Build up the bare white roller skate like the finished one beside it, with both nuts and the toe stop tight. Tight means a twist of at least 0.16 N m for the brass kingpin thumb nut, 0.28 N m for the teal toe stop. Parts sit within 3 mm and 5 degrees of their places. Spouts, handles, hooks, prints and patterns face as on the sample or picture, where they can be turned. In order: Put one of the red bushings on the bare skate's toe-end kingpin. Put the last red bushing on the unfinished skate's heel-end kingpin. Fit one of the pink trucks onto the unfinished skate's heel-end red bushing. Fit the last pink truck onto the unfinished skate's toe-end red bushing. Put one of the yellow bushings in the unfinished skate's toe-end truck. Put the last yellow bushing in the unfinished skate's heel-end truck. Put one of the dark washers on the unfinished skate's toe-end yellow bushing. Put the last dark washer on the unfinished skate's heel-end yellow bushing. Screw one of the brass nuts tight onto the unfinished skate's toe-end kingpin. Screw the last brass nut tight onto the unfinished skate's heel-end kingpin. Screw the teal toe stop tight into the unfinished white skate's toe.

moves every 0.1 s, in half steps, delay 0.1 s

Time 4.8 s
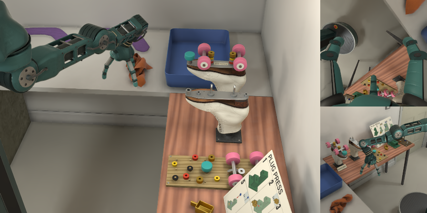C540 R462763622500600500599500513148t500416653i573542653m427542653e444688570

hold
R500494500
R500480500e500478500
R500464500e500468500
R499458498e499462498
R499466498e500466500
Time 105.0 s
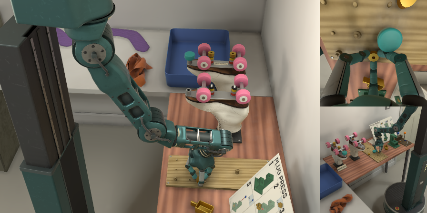C540 R537808515500600500586501449023t500480653i517510653m483510653e494722496

Rt500511495i486492492m515491492
R500494500
R500482500
R501462502500506500500t500509496i490494495m512493494
R508442504500514500500t500507497i492495496m509494495
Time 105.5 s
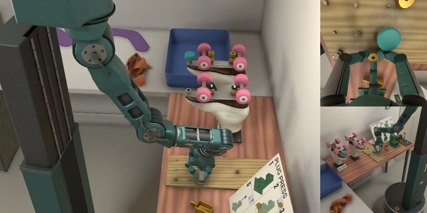C540 R537804515499600500585501448021t500480652i516509652m484509653e492723496

R516430510499524498500t500508497m510494495
R523426520499532498500t500509496i490494495m512493494
R529424531500536500500t500510495i488493494m513492493
R536420540500536500500t500511495m513492493
R538418549500534500500m513492492
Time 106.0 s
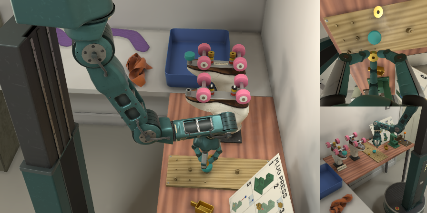C540 R544785521500600500568500427021t500481652i516509652m484509653e491723496

R538416552500530500500m513492492
R538414554501526502500i488492494m513492493
R534414557501522502500
R534414560500520500500
R531418562500516500500
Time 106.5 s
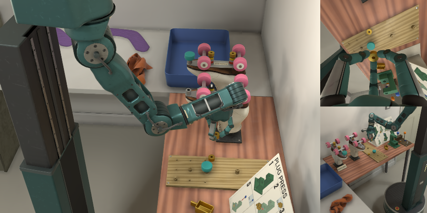C540 R552765534500600500551500414021t500481652i516509652m484509652e498719501

R527420567502510499500
R523424571
R515428577500500500500
R505436585500494500500
R493448592500484500500
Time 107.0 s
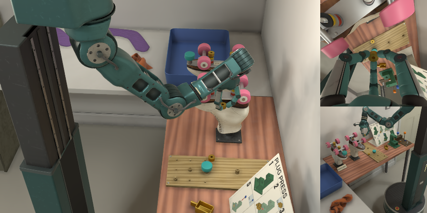C540 R558745553500600500546500411021t500481652i516509652m484509652e508711511

R483462595500476500500
R475474588500474500500
R474486574502476499500
R475494555503480500500
R480500539503484500500
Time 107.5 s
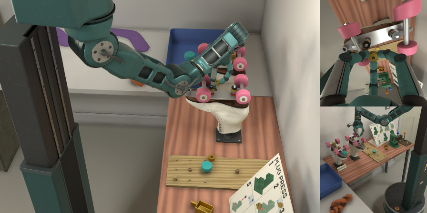C540 R552737576500600500564500423021t500481652i516509652m484509652e512701526

R487500525500490500500
R494502512500494500500
R497500505i488492493m512491493
Ri488492493m512491493
Ri488492493m512491493
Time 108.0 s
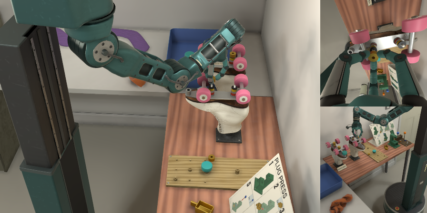C540 R550738579500600500568500427021t500481652i516509652m484509652e511699529

Ri489492494m512491493
Ri489492494m512491493
R500504500i489492494m512491493
R500512500i489492494m512491493
R499518498i489492494m512491494
R499520498i489492494m512491494
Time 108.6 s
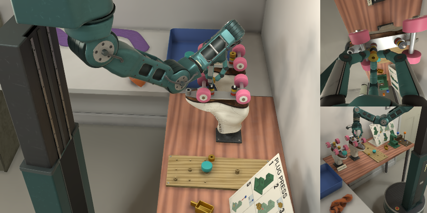C540 R550740579500600500568500427021t500481652i516509652m484509652e511700529

R500516500t500511495i489492494m512491494
R500512500i489492494m512491493
R500508500i489492494m512491493
Ri489492494m512491493
Ri489492494m512491493
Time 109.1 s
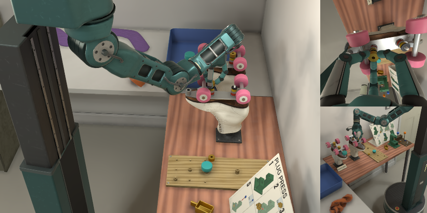C540 R550743579500600500568500427021t500481652i516509652m484509652e511701528

Ri489492494m512491493
Ri489492494m512490493
R500500500i489492494m512490493
R500504500500502500500i489492494m512490493
R500506500500522500500i489492494m512490493
R500504500500554500500i489491494m512490493
R499504498499580498500i489491494m512490493
R499504498499592498500i489491494m512490493
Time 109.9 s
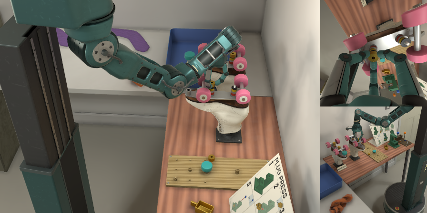C540 R550743579500600500541500409021t500481652i516509652m484509652e507705526

R500504500500594500500i489491494m512490493
R500504500500594500500i489491494m512490493
R499502498500594500500i489491494m512490493
R499504498500594500500i489491494m512490493
R498504501500574500500i489491494m512490493
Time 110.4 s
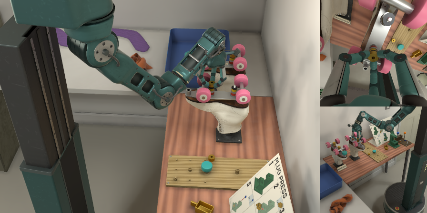C540 R550743579499600500460500408021t500481652i516509652m484509652e498712524

R500502500500540497500i489491494m512490493
Ri489491494m512490493
Ri489491494m512490493
Ri489491494m512490493
R500502500498498501500t500506498i494495497m506495497
R500500500498496501500t500499500i499500500m501500500
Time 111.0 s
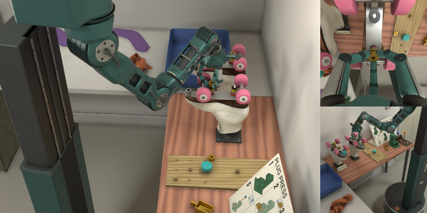C540 R550743579500600500445500416021t500481652i516509652m484509652e496713524

R501500502500494500500i501500500m499500500
R501500502500494500500t500498500i501501500m499501500
R506500495500498500500t500498500i502501500m498501500
R520500484500504500500t500497500i502501500m498501500
R524500491500506500500i503502500m497502500
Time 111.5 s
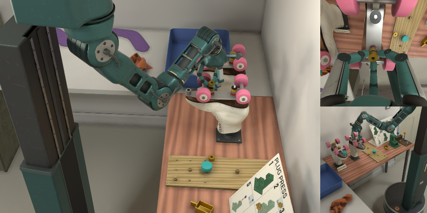C540 R551743578500600500447500415029t500477652i519511652m479512653e497713523

R519500518500504500500m500500499
R504500535m503498498
R490500536m506496497
R474502518m507496497
R462502497m502499499
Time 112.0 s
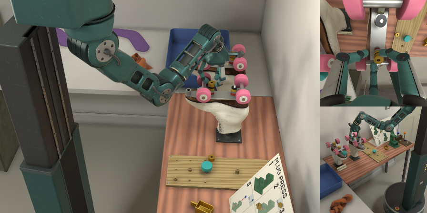C540 R552743583500600500445500416032t500476652i522513653m479512652e498711526

R460502478m499500501
R468500469i493496498
R495500468i493496498
R525502470i498499499
R541504478
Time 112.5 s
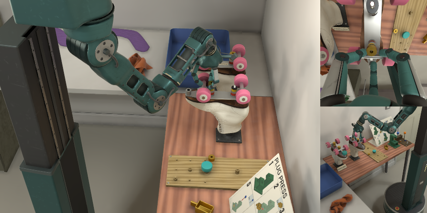C540 R546743578501600501446501416034t500471654i520512652m479512653e493715523

R541504488t500507498
R529500508t500507498
R515496532t500502499
R499498544t500499500
R488500543m506496497
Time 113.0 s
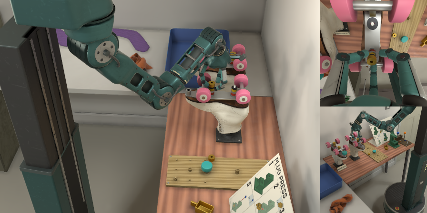C540 R553743579499600500446500416035t500477652i521512652m473516654e498712524

R476502521m506496497
R463500496m502499499
R460500475
R468500466m499501501
R492500471i494496499
